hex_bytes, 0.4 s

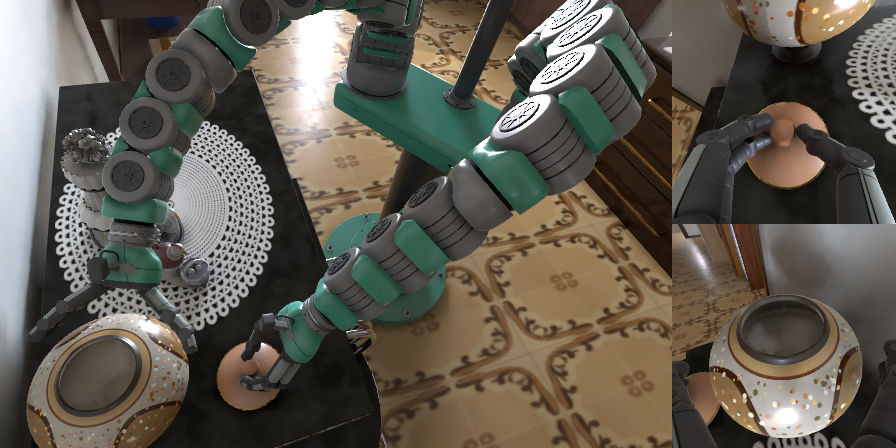R -245 582 180, -6 53 -85, -100 0 7, 126, tips 0 -102 126, 12 102 129, -12 102 129. L -62 672 188, -64 70 -31, -31 14 94, 26, tips 0 22 146, 12 -21 147, -12 -21 147. Camera 717, 9 81 58, 99 -11 0

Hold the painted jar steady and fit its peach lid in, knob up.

800800800800800800000800800800800800800800800800800800800800800800EFD8008327FB80081C7F98008657FC
